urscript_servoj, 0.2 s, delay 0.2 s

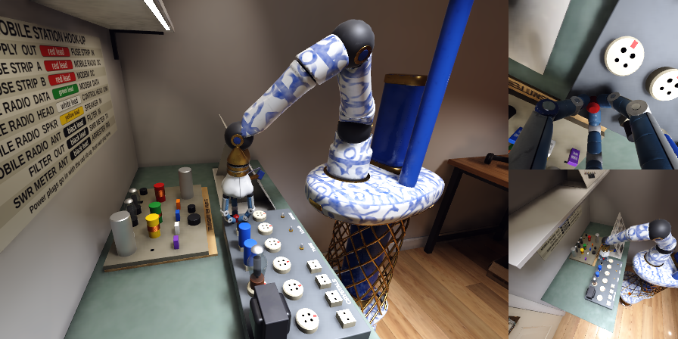R joints -36 42 -45 112 40 42 -108, 491 -9 65, 2 -5 -100, 26 96 -4, 10, tips 0 -14 145, 12 7 145, -10 8 145. Torso joints 577. Base. Camera 756 566 497, -45 -80 -40, -88 48 3
servoj([-0.6231, 0.7316, -0.7865, 1.9633, 0.7053, 0.7261, -1.8851])
rq_move(236)
set_thumb([0.000, -0.014, 0.145])
set_index([0.012, 0.007, 0.145])
set_middle([-0.010, 0.008, 0.145])
set_torso([0.577])
set_base([0.000, 0.000, 0.0000])

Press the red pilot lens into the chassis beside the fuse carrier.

servoj([-0.6214, 0.7309, -0.7859, 1.9646, 0.7045, 0.7241, -1.8868])
rq_move(255)
set_thumb([0.000, 0.001, 0.137])
set_index([-0.007, -0.004, 0.133])
set_middle([0.008, -0.004, 0.133])
set_base([0.000, 0.000, 0.0001])
